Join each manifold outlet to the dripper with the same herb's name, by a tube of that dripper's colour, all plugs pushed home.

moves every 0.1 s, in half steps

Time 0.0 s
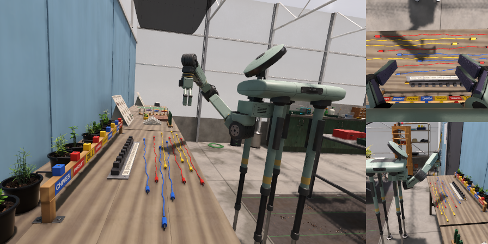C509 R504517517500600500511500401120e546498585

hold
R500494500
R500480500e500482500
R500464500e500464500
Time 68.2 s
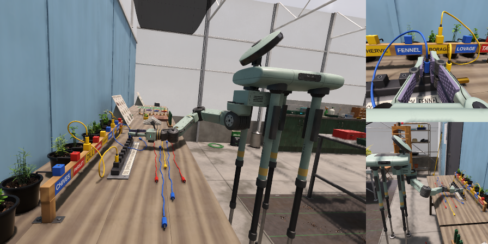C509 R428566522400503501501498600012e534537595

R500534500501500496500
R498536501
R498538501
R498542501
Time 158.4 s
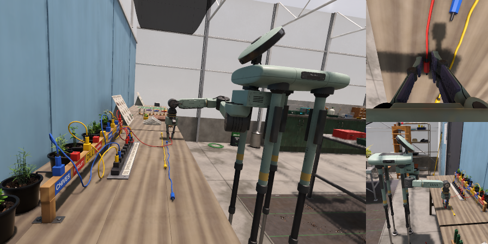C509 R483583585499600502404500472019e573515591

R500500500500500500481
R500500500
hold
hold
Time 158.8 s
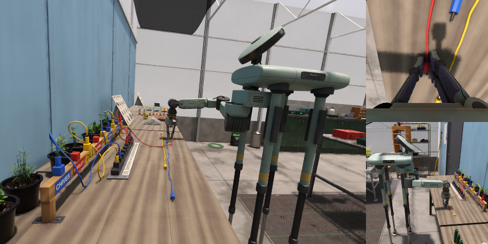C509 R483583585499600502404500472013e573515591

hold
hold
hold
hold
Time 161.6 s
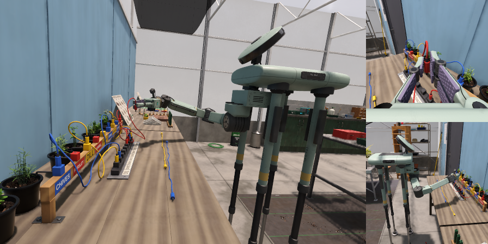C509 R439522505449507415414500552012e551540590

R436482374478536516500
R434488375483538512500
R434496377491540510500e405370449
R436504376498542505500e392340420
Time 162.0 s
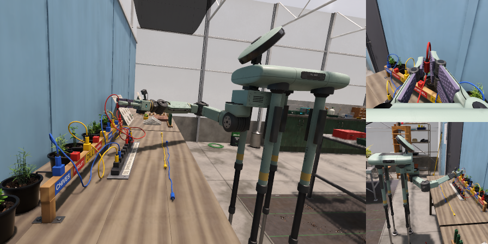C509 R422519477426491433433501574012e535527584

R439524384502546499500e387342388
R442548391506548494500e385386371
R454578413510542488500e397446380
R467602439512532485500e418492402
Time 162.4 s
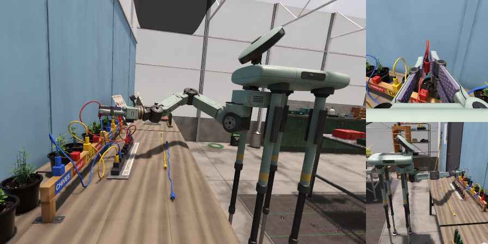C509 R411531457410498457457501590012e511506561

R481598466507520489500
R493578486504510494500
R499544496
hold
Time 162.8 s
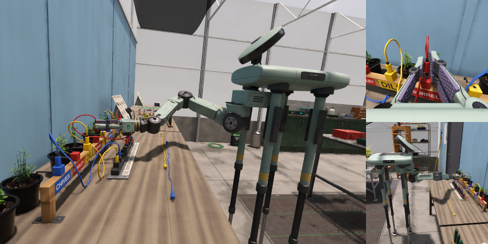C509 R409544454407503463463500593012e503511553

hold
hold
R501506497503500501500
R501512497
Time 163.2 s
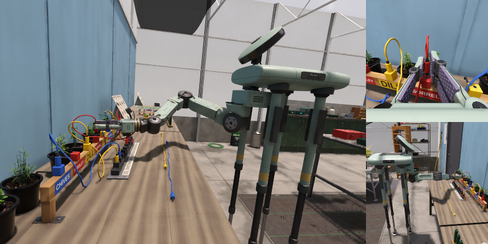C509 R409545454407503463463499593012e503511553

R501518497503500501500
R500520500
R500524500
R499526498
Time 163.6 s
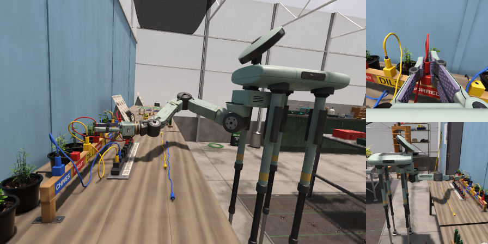C509 R410547454407502463463498593012e502514553

R499532498
R499538498
R497540499
R497544499
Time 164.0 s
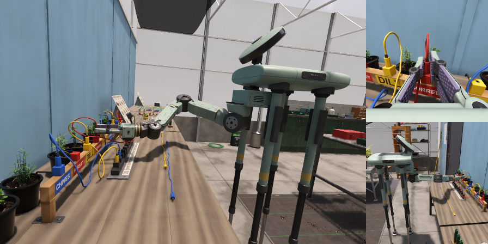C509 R410548454407498463463497593012e501518553

R497548499
R497552499
hold
hold
hold
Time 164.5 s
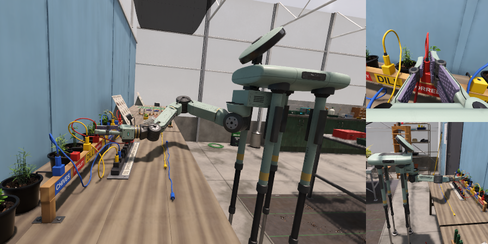C509 R410550454407497463463497593012e501520553

R499530498
R499520498
R499506498
R499494498
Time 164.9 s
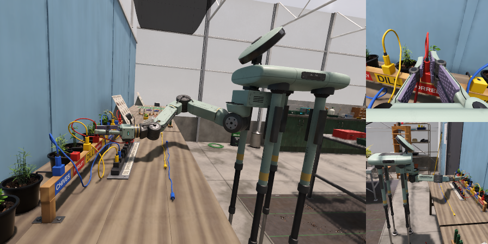C509 R409550454407500463463498593012e501518553

R499492498
hold
hold
R500498500500500500500
hold
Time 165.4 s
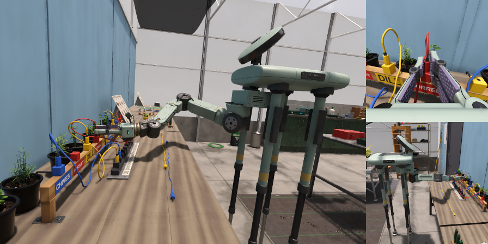C509 R409550454407503463463498593012e502515553

hold
hold
R500500500500500500510
hold
hold
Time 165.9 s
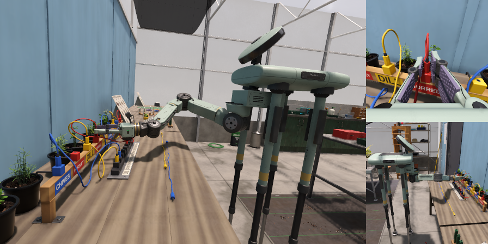C509 R409549454407503463463498593019e502515553

hold
hold
hold
R522494509498500501500
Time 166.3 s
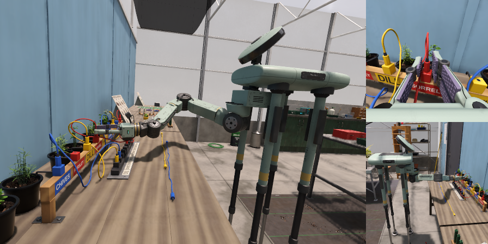C509 R409550454407503463463498593022e502515553

R542484517
R543464514499502498497
R529446504502508493500e518452502
R529436492505520483500e508444480
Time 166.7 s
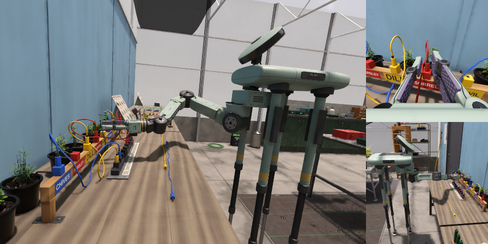C509 R416545456407504464464499593021e506509556

R540438481507530472500e496444459
R549456472508534463500e480460444
R552474468508534459500e464488434
R553490464506532457500e451514424
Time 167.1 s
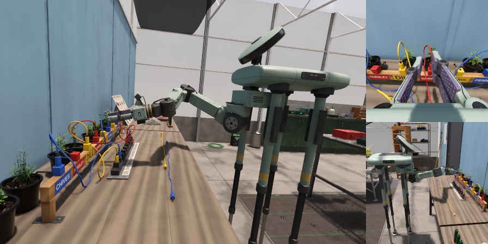C509 R425534452404524484483500599019e503502547

R558498460505532454500e447526413
R558504460503532454500e455516406
R561508457500530453500e467500402
R563510452498530452500e477484402
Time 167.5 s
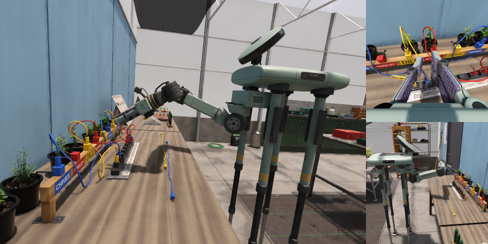C509 R436533444416554504505500600019e493504529

R565512451496530453500e485482405
R566514448493528456500e488494413
R570518447490528455500e489506417
R569520445488530455500e496496425
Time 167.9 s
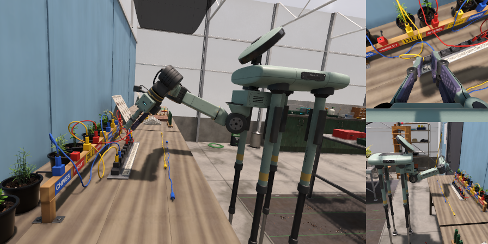C509 R451536432443581516528500596019e490503511

R571520444486532456500e501494432
R573520442484532461500e504492441
R574524441482534462500e504498452
R574524439480536467500e500508458
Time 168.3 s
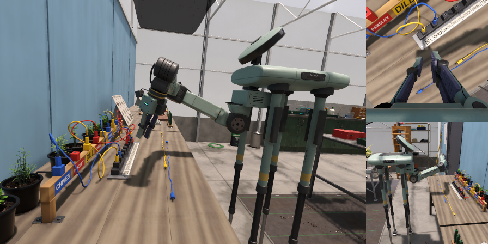C509 R466541420472595516549500587019e490501498

R574526439478540470500e495524462
R570530441480542473500e493530469
R570532441481546477500
R566532446483548483500
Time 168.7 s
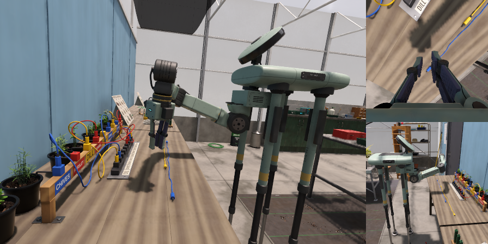C509 R480546407494600507573500568019e489506491

R562536448483550487500
R553540453487550492500e497520486
R548548457492552495500e500514483
R544560463495554498500
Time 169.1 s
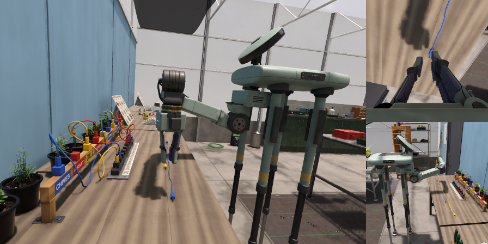C509 R492555397501600498593500538019e489511487

R534568471498550501500
R525572480500536500500
R511562490500520500500
R505540496e497512499
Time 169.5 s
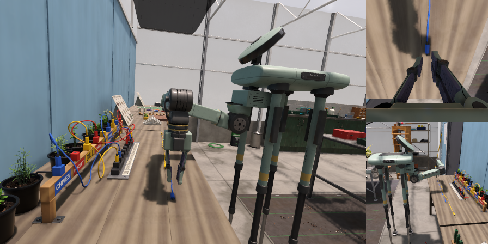C509 R497567392500600498599500513019e488516483

R501514497500502500500
hold
hold
R494532524
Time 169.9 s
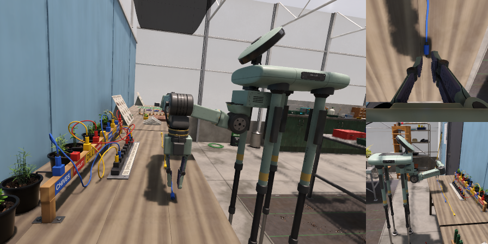C509 R497570392500600498599500511019e488516483

R492560543498502501500
R493562539
R497540516
R501522502
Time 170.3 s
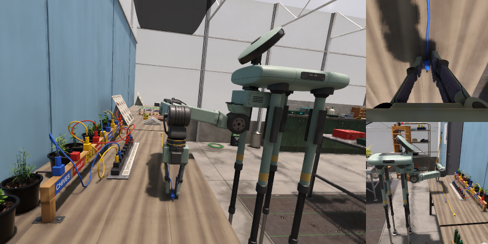C509 R496581398500600497599500510019e486522490

R500514500
R500506500
hold
R500500500500500500481
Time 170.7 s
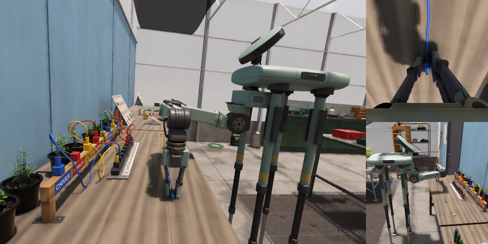C509 R496583398500600497599500510019e485523490

R500500500
hold
hold
hold
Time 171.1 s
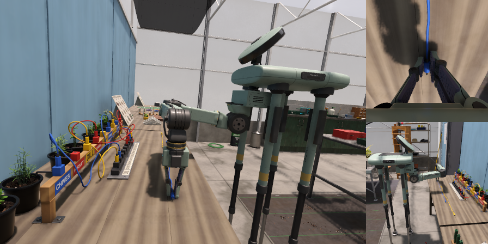C509 R496583398500600497599500510013e485523490

hold
hold
hold
hold
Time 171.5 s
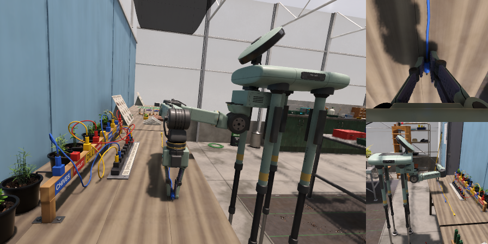C509 R496583398500600497599500510012e485523490

hold
R498474501500498500500e503480501
R496442506502492499500e505464502
R489410517504478501500e508454504
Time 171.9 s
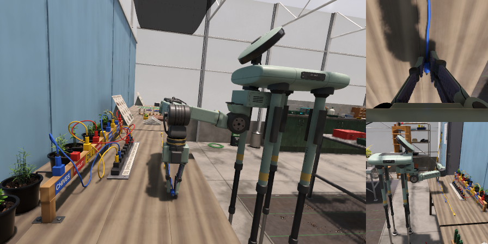C509 R496577399500600497599500513012e486520490

R481398530509464501500e508454510
R471404542512454504500e508454516
R463420552513448506500e507460525
R458438560515448507500e506468530
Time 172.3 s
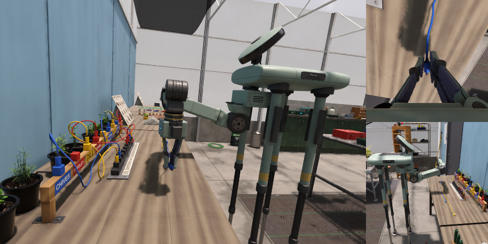C509 R492560405498600503593500537012e487511494

R452446568516448509500e505472537
R447452577517448513500e505472549
R443458582518450515500e507472555
R436462589520454520500e510470564
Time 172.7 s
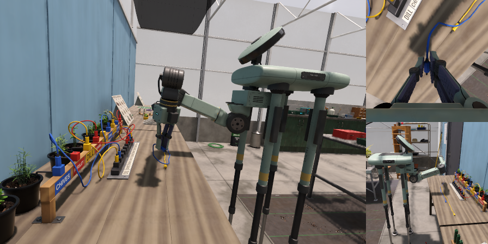C509 R481548422487598512570500571012e489505503

R432464595520454525500e513474576
R429466598520458531500e518472585
R429470598519462534500e524474589
R430476595520468537500e529476592
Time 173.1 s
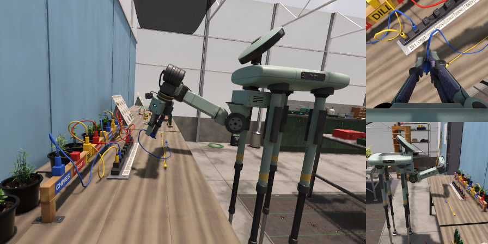C509 R467541442463591518545501589012e493500520

R431480593519472542500e533480592
R434484588517474547500e539484590
R439490579515478548500e541492589
R441496577514480550500e542498587
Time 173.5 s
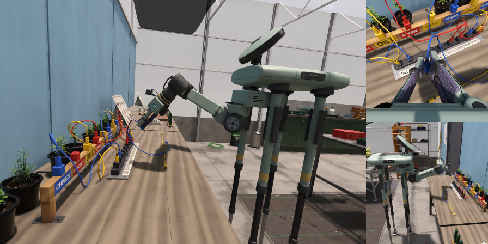C509 R453538461433572519528500596012e501497539

R446502568511482549500e533522580
R450508561510484552500e523544577
R454518555508486552500
R454528550507486555500
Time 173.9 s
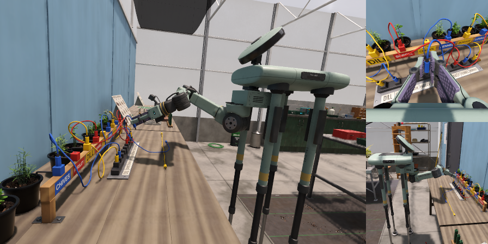C509 R444539473413547516517500598012e507503554

R457542545504486554500
R462568535502486548500
R465590527502488542500
R476590515502492529500
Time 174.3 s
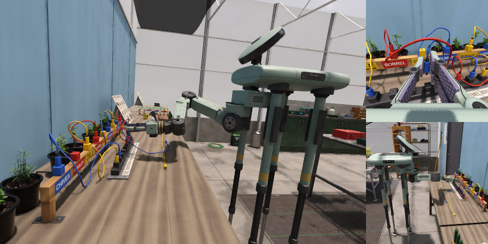C509 R436550482401513508508500600012e509513561

R485574505501496515500
R494540500
hold
R500500500500500500500
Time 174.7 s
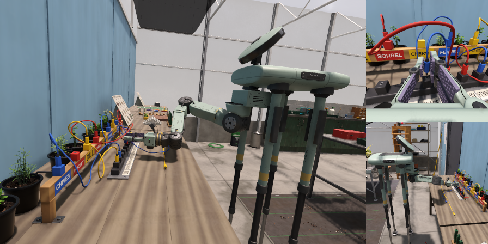C509 R433563483400503505505500600012e506521560

hold
hold
hold
hold
R497504499501500497500
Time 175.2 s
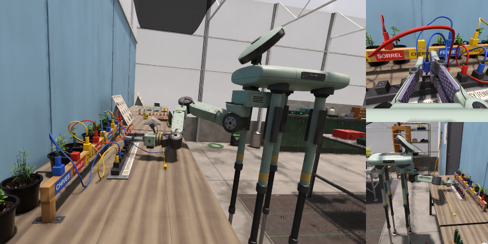C509 R433562483400503505505500600012e506521560

R497510499503500497500
R497514499
R500518500
R500522500499500498500
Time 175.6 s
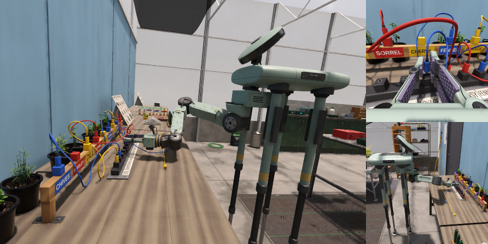C509 R433564483400504505505498600012e505522560

R501526502
R500530500
R500532500
R498536501
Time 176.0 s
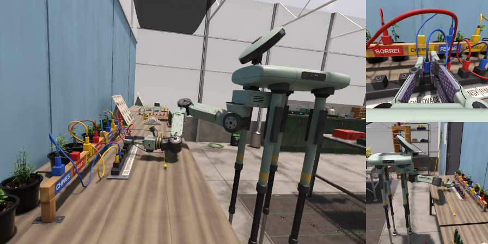C509 R433567483400501505505499600012e504525559

R497540499
R497542499
R498544501
hold
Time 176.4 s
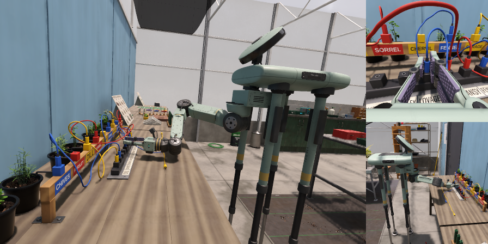C509 R433568483400500506506499600012e504526559

hold
hold
hold
hold
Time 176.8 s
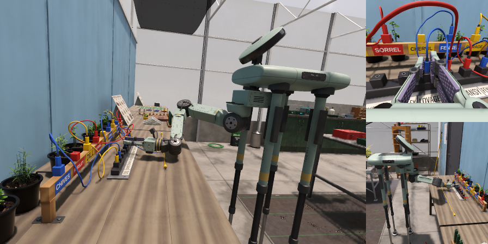C509 R433568483400500505505499600012e504526559

R500526500
R500516500
R500504500
R500496500
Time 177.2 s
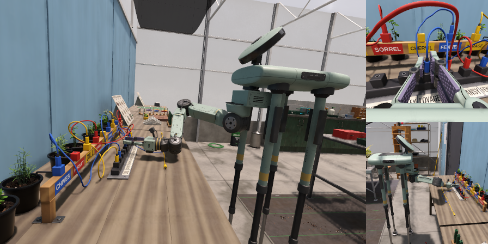C509 R433568483400503505505499600012e504525559

R500494500
hold
R500494500
hold
R500500500
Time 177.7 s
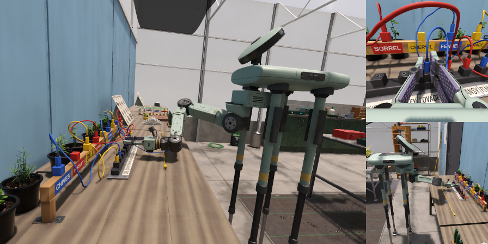C509 R433568483400505505505499600012e505524560

hold
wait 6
R500500500500500500510
hold
hold
